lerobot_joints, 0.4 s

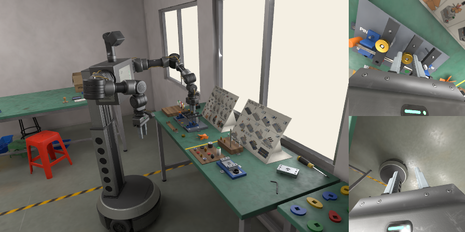R joints 115 71 -120 130 -80 2 -22, 364 -433 217, 0 0 -100, -17 -98 0, 41. L joints 95 24 -127 82 -56 9 18, 578 254 101, 0 0 -100, 75 -66 0, 27. Torso joints 810. Base. Camera 802 -1638 810, -19 91 -36, 98 17 -7
{"right_j1.pos": 114.6, "right_j2.pos": 70.5, "right_j3.pos": -120.3, "right_j4.pos": 130.5, "right_j5.pos": -79.6, "right_j6.pos": 1.7, "right_j7.pos": -22.0, "right_grip.pos": 37, "left_j1.pos": 95.2, "left_j2.pos": 23.7, "left_j3.pos": -126.6, "left_j4.pos": 82.4, "left_j5.pos": -56.2, "left_j6.pos": 9.0, "left_j7.pos": 18.5, "left_grip.pos": 24, "t1.pos": 809.7, "forward.pos": 0.0, "left.pos": 0.0, "turn_left.pos": 0.0}

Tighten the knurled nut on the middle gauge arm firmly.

{"right_j1.pos": 114.3, "right_j2.pos": 70.6, "right_j3.pos": -120.4, "right_j4.pos": 130.4, "right_j5.pos": -79.4, "right_j6.pos": 1.4, "right_j7.pos": -22.2, "right_grip.pos": 37, "left_j1.pos": 95.2, "left_j2.pos": 23.4, "left_j3.pos": -127.1, "left_j4.pos": 82.3, "left_j5.pos": -55.8, "left_j6.pos": 9.1, "left_j7.pos": -31.6, "left_grip.pos": 0, "t1.pos": 812.0, "forward.pos": 0.0, "left.pos": 0.0, "turn_left.pos": 0.0}
